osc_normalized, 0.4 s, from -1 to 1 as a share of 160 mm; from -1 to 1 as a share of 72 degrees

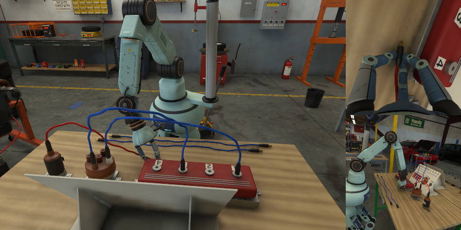R 383 189 28, 2 49 -87, 93 31 19, 7, tips 0 -24 147, 5 1 148, -5 2 148. Base. Camera 900 594 555, -76 -48 -44, -53 85 -1

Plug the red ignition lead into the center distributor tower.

[0.018, -0.025, 0.223, 0.007, -0.039, 0.052, 0.68, 0.000, 0.000, 0.000, 0.000, 0.000, 0.000, 0.000, 0.000, 0.000, 0.000, 0.000, 0.000]
